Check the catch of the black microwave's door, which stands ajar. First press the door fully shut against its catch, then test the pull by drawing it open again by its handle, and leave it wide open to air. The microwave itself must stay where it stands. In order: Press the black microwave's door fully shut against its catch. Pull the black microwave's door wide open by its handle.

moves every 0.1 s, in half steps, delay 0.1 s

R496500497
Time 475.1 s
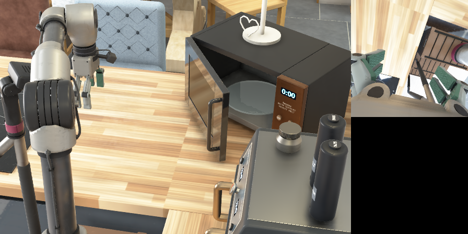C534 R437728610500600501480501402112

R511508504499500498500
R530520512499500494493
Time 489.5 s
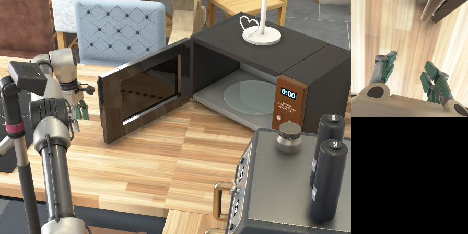C534 R412800683510599497469500405070

hold
hold
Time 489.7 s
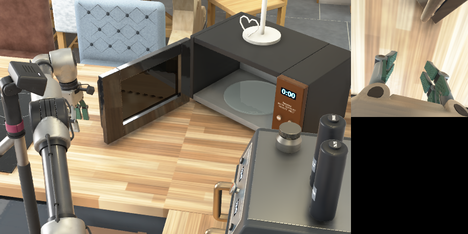C534 R412800683510599497469500405070

hold
hold
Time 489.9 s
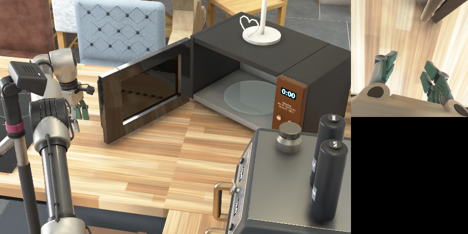C534 R412800683510599497469500405070

done
